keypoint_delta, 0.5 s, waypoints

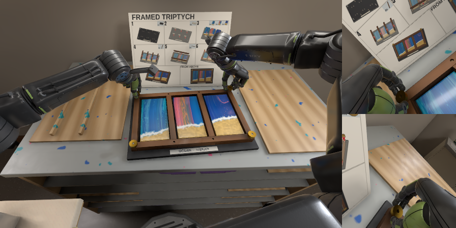R 247 441 517, 0 100 0, 96 1 27, 18, tips 13 30 124, 24 63 125, 6 64 125, -10 40 63, -21 39 57. L -140 440 479, -1 100 0, 1 0 -100, 18, tips 16 -31 123, 24 -65 125, 6 -64 124, -10 -40 63, -21 -39 57. Base. Head -16 50. Camera 495, 0 77 64, 100 0 0

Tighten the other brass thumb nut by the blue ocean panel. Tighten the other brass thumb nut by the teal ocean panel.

R501500500517499524482499479t504513497i499494498m500494498r500501495l500501496 L499499501484500522518500477t499491498i499508498m500504499r500500496l500500497 B500500500 E501500
